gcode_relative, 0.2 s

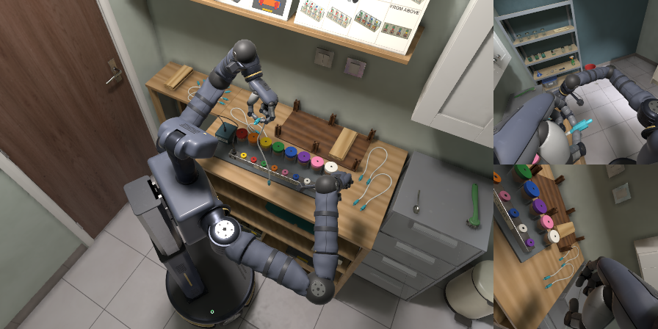R 540 -269 1130, 31 -32 -89, 71 71 -1, 11, tips 17 29 106, 18 65 108, 7 44 75, -10 40 66, -21 39 60. L 318 -32 1426, -37 -21 -90, -50 87 0, 2, tips 18 -34 106, 18 -57 108, 6 -45 62, -10 -43 56, -22 -42 51. Base. Camera -63 -646 2204, 27 51 -81, 86 -50 -3

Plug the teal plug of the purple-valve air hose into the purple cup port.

T1 G91 G1 X-1.4 Y22.2 Z-21.3 A-5.0 B-4.8 C11.6 S10.8
T2 G91 G1 X0.0 Y0.0 Z0.0 A0.0 B0.0 C0.0 S0.0
